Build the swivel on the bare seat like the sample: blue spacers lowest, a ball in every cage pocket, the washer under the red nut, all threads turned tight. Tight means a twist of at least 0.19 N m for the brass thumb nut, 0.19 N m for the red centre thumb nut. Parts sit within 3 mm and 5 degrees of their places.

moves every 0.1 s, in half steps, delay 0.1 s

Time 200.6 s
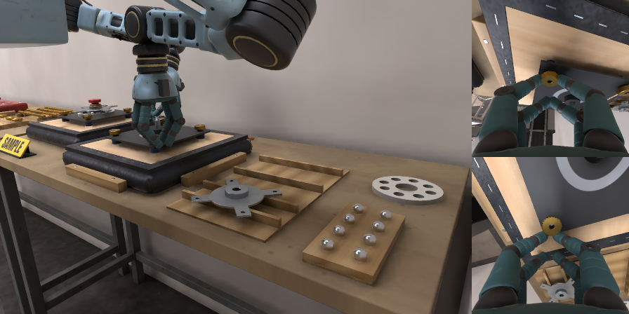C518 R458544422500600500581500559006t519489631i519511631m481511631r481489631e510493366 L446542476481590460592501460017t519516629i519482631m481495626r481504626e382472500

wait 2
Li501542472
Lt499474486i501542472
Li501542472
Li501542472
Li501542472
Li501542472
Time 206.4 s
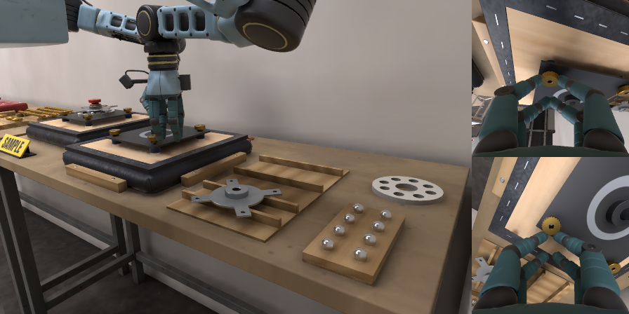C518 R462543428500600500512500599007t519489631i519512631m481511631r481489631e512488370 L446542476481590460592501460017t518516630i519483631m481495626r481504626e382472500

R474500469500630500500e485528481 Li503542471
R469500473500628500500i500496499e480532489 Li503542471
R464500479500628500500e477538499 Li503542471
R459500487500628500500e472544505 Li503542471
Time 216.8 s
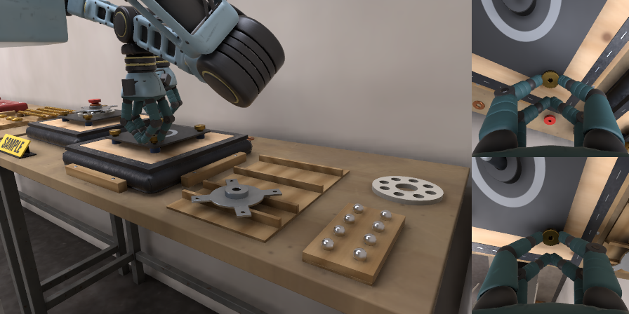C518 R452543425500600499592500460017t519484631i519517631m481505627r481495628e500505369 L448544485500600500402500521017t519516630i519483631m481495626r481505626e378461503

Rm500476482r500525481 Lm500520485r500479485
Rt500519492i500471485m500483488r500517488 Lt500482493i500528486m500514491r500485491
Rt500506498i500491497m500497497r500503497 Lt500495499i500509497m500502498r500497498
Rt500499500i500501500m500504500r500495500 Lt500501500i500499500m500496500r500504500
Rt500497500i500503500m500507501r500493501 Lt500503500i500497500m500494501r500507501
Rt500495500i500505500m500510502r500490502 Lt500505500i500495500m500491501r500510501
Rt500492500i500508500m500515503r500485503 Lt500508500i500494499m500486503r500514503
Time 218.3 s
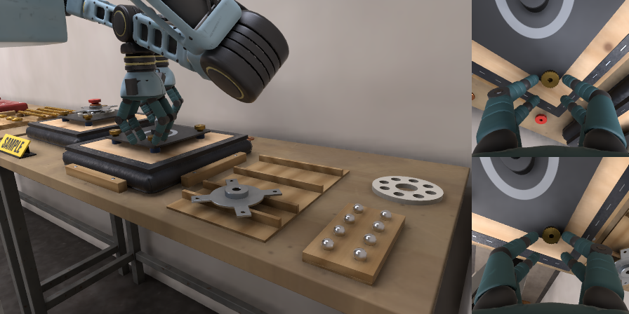C518 R452543424500600500599500484034t519475631i519525631m481525631r481475631e502503369 L447543485500600500400500497034t519525631i519475631m481475631r481525631e377461503

R519500504499368498500 L478500489500362500500
R518498509500368500500r500501500e528456512 L481500484500362500500
R515498511500368500500 L485500481500362500500
R511498516500368500500 L490498478500362500500e500500500
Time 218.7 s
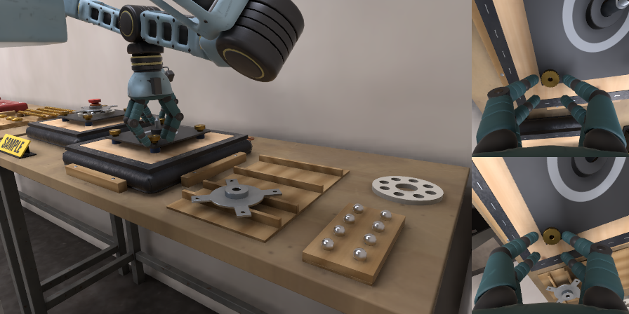C518 R456543425501600500580499561034t519475631i519525631m481525631r481475631e507496370 L443543483500600500436500423034t519525631i519475631m481475631r481525631e374462504

R508500519499366498500 L494498477500362500500
R502498520499366498500 L501498477500362500500
R499498520499366498500 L504500478500362500500
R494498519498368501500 L510498479500360500500
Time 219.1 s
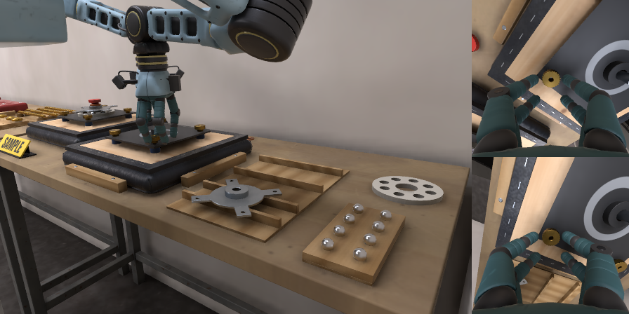C518 R458543429501600501508499600034t519475631i519525631m481525631r481476631e510491374 L442543479500600500518500402034t519525631i519475631m481476631r481525631e374463504

R490498517498368501500 L512500482500360500500
R484500516499368498500e505476535 L516500484500362500500
R483500514501366497500 L518500490500362500500
R480498509499366498500 L518498495500362500500e517508493
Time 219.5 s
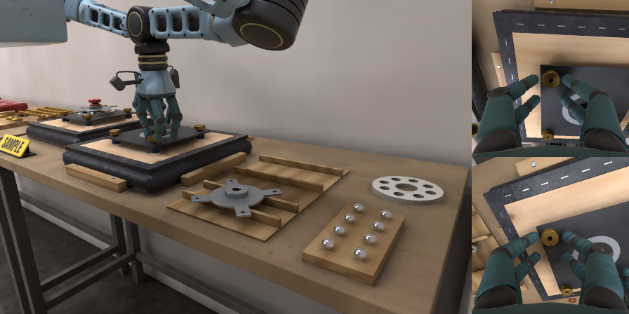C518 R456543432500600500431500572034t519475631i519525631m481525631r481476631e511487379 L445543476500600500587500451034t519525631i519475631m481476631r481525631e377466503

R479498505499368498500 L520498498501360497500e517508493
R477498502500368500500 L519498504502362499500e517508493
R478500496500368500500 L517500507500362500500
R479498490499366498500 L515498511500362500500
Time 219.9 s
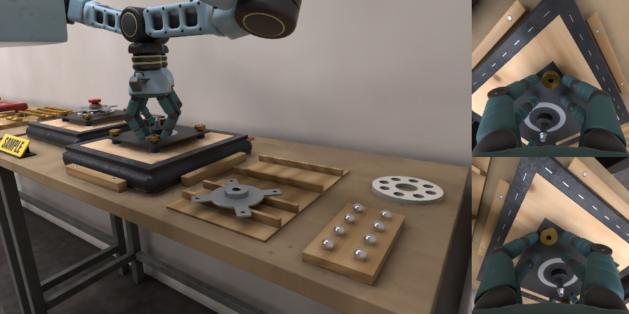C518 R453543434501600501400501496034t519475631i519525631m481525631r481476631e512483385 L448543476500600500593500536034t519525631i519475631m481476631r481525631e380467501

R479498488499366498500 L513498515500362500500
R483500485499368498500 L508498519502362499500
R486500483499368498500 L505500521502360499500
R491500480499368498500 L498500521500360500500
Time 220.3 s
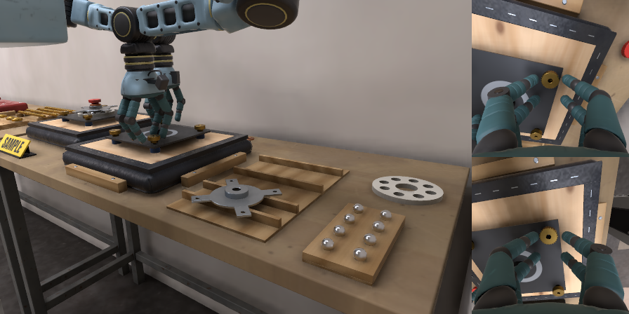C518 R449543432501600501437501423034t519475631i519525631m481525631r481476631e512479389 L451543479500600500532500595034t519525631i519475631m481476631r481525631e380470501

R494498477499368498500 L494498519500362500500
R498498477499368498500e508464502 L488500518500362500500e486506505
R502498479499378498500 L487500516500372500500e488504504
R503500486500418500500 L491498511502414499500
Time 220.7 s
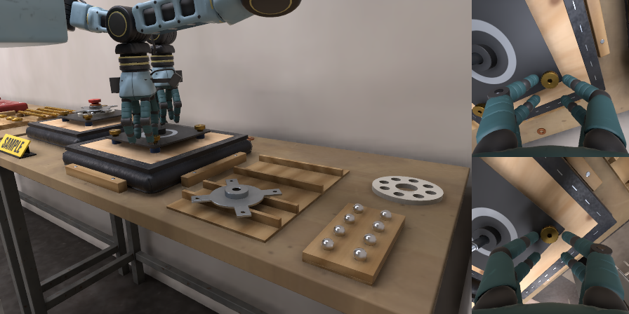C518 R448543428501600501515501401034t519475631i519525631m481525631r481476631e513474390 L451543482500600500448500585034t519525631i519475631m481476631r481525631e378472501

L495498503
R501500497500490500500
hold
hold
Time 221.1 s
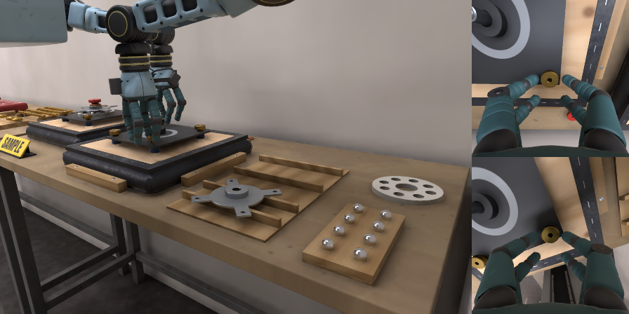C518 R449543426500600501549501413034t519475631i519525631m481525631r481476631e514471390 L450543484500600500420500560034t519525631i519475631m481476631r481525631e377472502

hold
R497498499500502500500t500501500i500498500r500501500 L499500498500502500500t500498500i500501500
R497500502497516499500t500512500i500487500m500489501r500511500 L501500497499516498500t500488500i500511500m500511500r500489500
R496500505497534499500 L503500493499536498500t500488500
R495500511499568498500t500511500i500489500m500489500r500512500 L506498488499572498500t500489499i500512500m500511500r500489500
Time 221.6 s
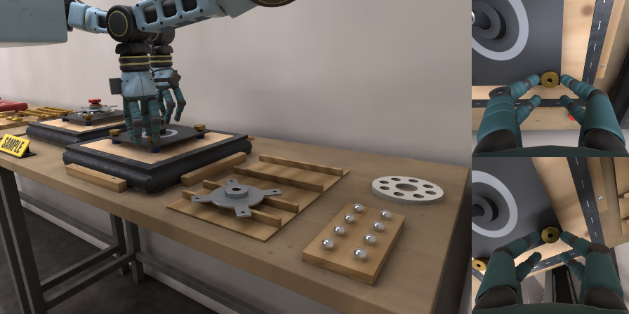C518 R449543427501600500544500410023t519481631i519520632m481521631r481480631e513471390 L450543484500600500424500565024t519519631i519479631m481480631r481521631e377472502

R496500515500600500500t500500499i500499499r500505500 L509498484500606500500t500496498i500505498m500503499r500497499
R498502518500620500500t500504499i500494498m500498499r500501500 L508500480500626500500t500489495i500517493m500511495r500489495
R503502518500626500500t500511496i500482493m500489495r500510495 L506500477500632500500t500482491i500527486m500520489r500480489
R507502517502626499500t500519492i500472487m500479489r500520489 L500500476500634500500t500480490i500530484m500522487r500477487
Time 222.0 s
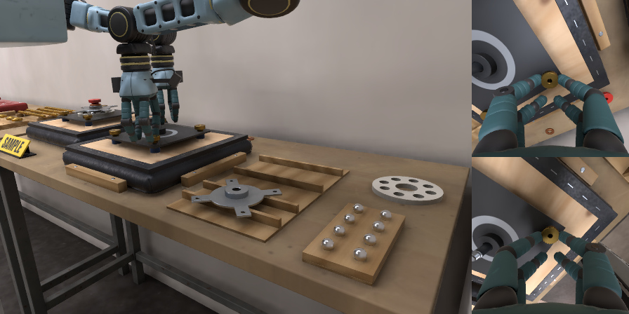C518 R449543430501600499474499403019t518482632i519518632m481512630r481488630e512477391 L451543481500600499489501599018t519516631i519482631m481493627r481507627e380471501

R509502516502626499500t500523489i500466482m500473485r500526485 L496498476501636497500t499478490i500531484m500518490r500482490
R512500511502626499500m500480488r500519488 L490498478501636497500m500516491
R515500507500626500500 L485498479500636500500e499484503
R515500504500626500500 L481498484500634500500t500479491
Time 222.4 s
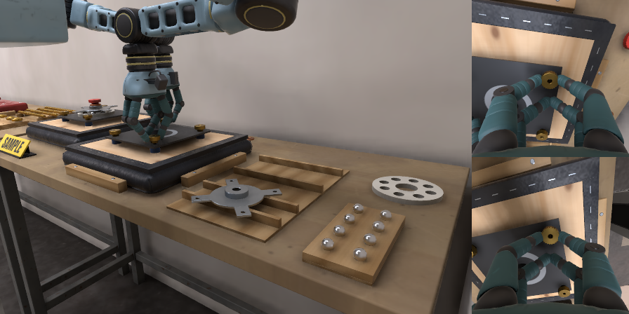C518 R451543433501600499418500443017t518483631i519517632m481505627r481495627e511480389 L451544477501600499560500580018t518516631i519482631m481495626r481505626e380470501

R517500500500628500500e501514477 L480498485500634500500
R517500496502628499500 L476498490502634499500
R517500493502628499500 L475498495502636499500
R514500488500626500500 L474498501500636500500
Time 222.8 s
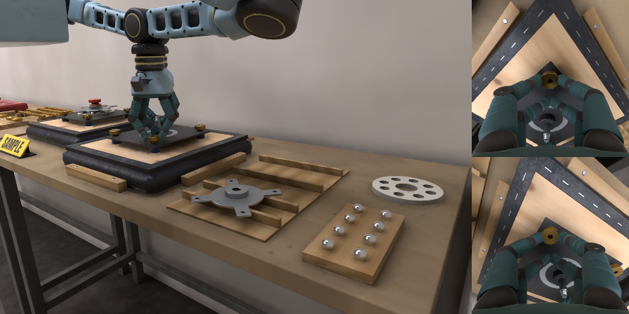C518 R454543434500600499402500520017t518483631i519517632m481505627r481495627e511483385 L447544475500600499600500507018t519516631i519482631m481495626r481505626e379467502

R511500485500626500500 L476498504500636500500
R509500482500626500500 L478498510500634500500
R505500479499626498500 L480498514500634500500
R502500479499626498500e498516472 L484498519500634500500
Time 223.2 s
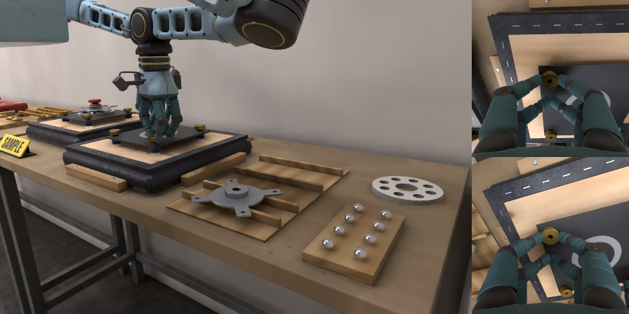C518 R458543432499600499446500584017t518483631i519517632m481505627r481495627e511487379 L444544476500600499571500429018t519516631i519482631m481495626r481505626e376465503

R497500478500626500500e496516473 L488498521499636498500e492484503
R494500477502626499500e495518475 L493498522499636498500
R490500478500626500500e490522475 L498500521501634497500
R486500480500626500500e486526480 L502498520502634499500
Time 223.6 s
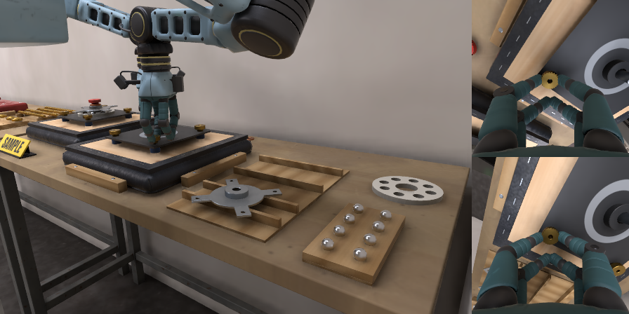C518 R458543427499600500532500595017t518484631i519517632m481505627r481495627e510491372 L442544480500600499482499402018t519516631i519482631m481495626r481505626e374462504

R483500483500626500500e484528484 L506498520502636499500
R478500486500626500500e480532489 L510500518500636500500
R476500490500626500500e477534494 L515500514499636498500
R475500493500626500500 L517498510499634498500
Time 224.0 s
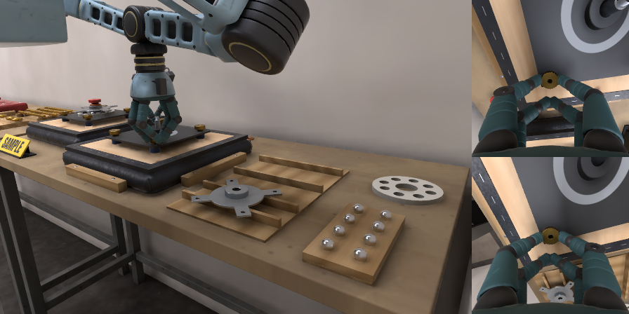C518 R456543425500600500586500552017t518484631i519517632m481505627r481495627e508495370 L444544483499600500420499440018t519516631i519482631m481495626r481505626e375462503

R476500497500620500500 L517498507501628497500
R483500500500582500500 L512498504502588499500
R490500500500540500500
L500498500500512500500
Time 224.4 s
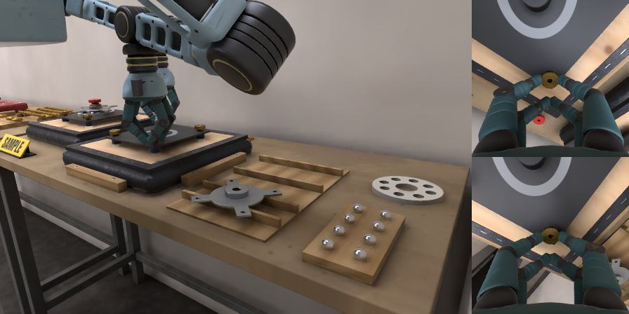C518 R453543424500600500599500489017t518484631i519517632m481505627r481495627e504501369 L447544484500600500400500504018t519516631i519482631m481495626r481505626e377461503

Ri499467482 L500500500
Ri499467482
Ri499467482
R498500501500496500500t501516493i499474487m500486492r500514492 L498498501500496500500t500484494i500524489m500512494r500488494
R499500503500484500500t500506498i500491497m500495498r500505498 L497498502500484500500t500494498i500509497m500504498r500496498
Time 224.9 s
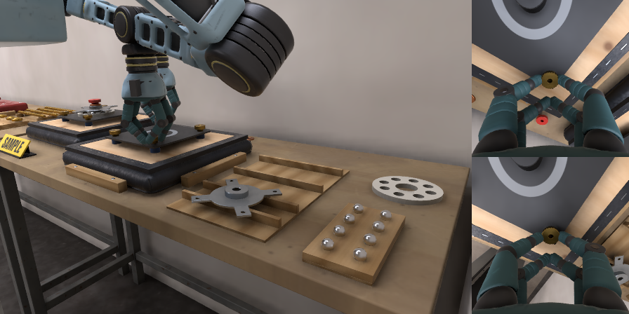C518 R453543424500600500599500487017t518484631i519518632m481505627r481495627e503502369 L447544484500600500400500507018t519516631i519482631m481495626r481505626e378462503

R502500503500464500500t500499500i500501500m500501500r500499500 L494498502500464500500t500501500i500499500m500499500r500501500
R509500503500430500500t500496500i500503500m500503500r500497500 L487498499502426499500t500503500i500497500m500497500r500503500
R513500505500400500500t500495500i500504500m500505500r500495500 L483500497500392500500t500504500i500495500m500495500r500505500
R517500507500380500500t500491500i500507499m500513502r500487502e527460508 L480500492499372498500t500507500i500492500m500488503r500512503
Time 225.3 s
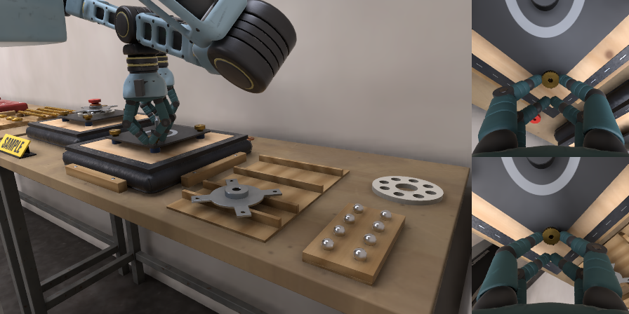C518 R453544424500600500600500508022t518482631i519520632m481507628r481493628e504500369 L446544485500600500401500486022t519519631i519480631m481493627r481507627e377462503

R516500509500374500500t500494500m500514503r500486503e527460511 L481498486499366498500t500506499i500495500m500487503r500513503
R515498511500374500500t500497500i500502499m500513503r500488503 L482498481500364500500i500498500m500488503r500512503
R512498514500374500500r500492502 L485498479500364500500t500501500m500492502r500508502
R507498517500372500500m500505501 L491500477500364500500t500499501m500495502e500502500
